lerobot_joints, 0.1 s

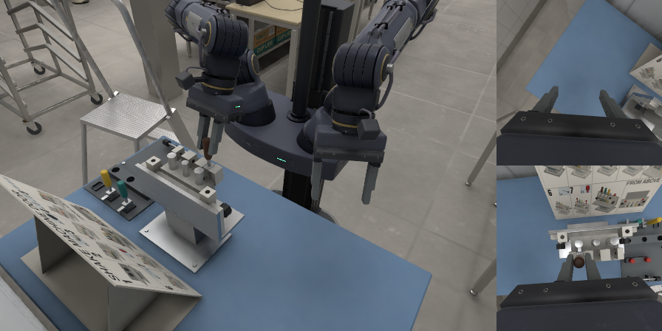R joints -22 48 43 61 -58 88 58, 532 77 262, 34 0 -94, 0 -100 0, 21. L joints -12 10 -18 83 -26 68 28, 496 368 266, 29 17 -94, 50 -86 0, 80. Torso joints 500. Base. Camera 942 491 710, -60 -45 -66, -60 80 0
{"right_j1.pos": -22.0, "right_j2.pos": 48.5, "right_j3.pos": 42.8, "right_j4.pos": 60.7, "right_j5.pos": -58.2, "right_j6.pos": 87.7, "right_j7.pos": 58.0, "right_grip.pos": 20, "left_j1.pos": -12.0, "left_j2.pos": 10.1, "left_j3.pos": -17.9, "left_j4.pos": 83.0, "left_j5.pos": -26.1, "left_j6.pos": 67.8, "left_j7.pos": 27.8, "left_grip.pos": 73, "t1.pos": 499.9, "forward.pos": 0.0, "left.pos": 0.0, "turn_left.pos": 0.0}

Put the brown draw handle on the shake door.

{"right_j1.pos": -22.0, "right_j2.pos": 48.4, "right_j3.pos": 42.8, "right_j4.pos": 60.7, "right_j5.pos": -58.2, "right_j6.pos": 87.7, "right_j7.pos": 58.0, "right_grip.pos": 30, "left_j1.pos": -12.0, "left_j2.pos": 10.1, "left_j3.pos": -17.9, "left_j4.pos": 83.0, "left_j5.pos": -26.1, "left_j6.pos": 67.8, "left_j7.pos": 27.8, "left_grip.pos": 73, "t1.pos": 499.9, "forward.pos": 0.1, "left.pos": -0.2, "turn_left.pos": 0.0}
